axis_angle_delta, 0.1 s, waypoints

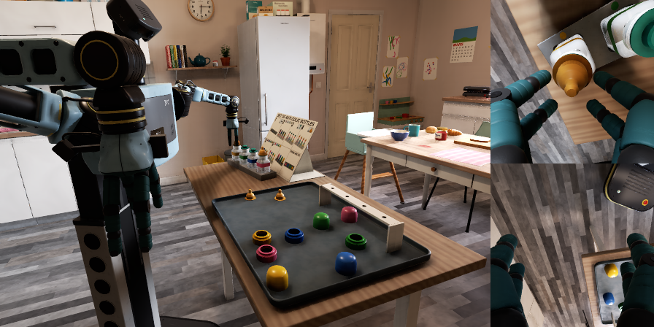R 291 -448 294, 0 0 -100, -34 94 -1, 112, tips 19 -66 131, 19 66 131, -19 66 131, -19 -66 131. L 148 754 129, -1 2 -100, 21 -98 -2, 44, tips 18 30 131, 19 -30 131, -19 -25 130, -19 25 130. Base. Camera 527 -804 492, -19 94 -29, 98 19 -5

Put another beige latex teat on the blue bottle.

right position: 0.0 0.0 0.0; rotation: 0.51 0.24 -0.83 0.9; thumb: 0.0 0.0 0.0; index: 0.0 0.0 0.0; middle: 0.0 0.0 0.0; ring: 0.0 0.0 0.0
left position: 0.0 0.0 1.3; rotation: -0.87 -0.50 0.01 1.0; gripper: 4.3; thumb: 0.0 -0.1 0.0; index: 0.0 0.1 0.0; middle: 0.0 -0.4 0.1; ring: 0.0 0.3 0.1
base: 0.0 0.0 0.0
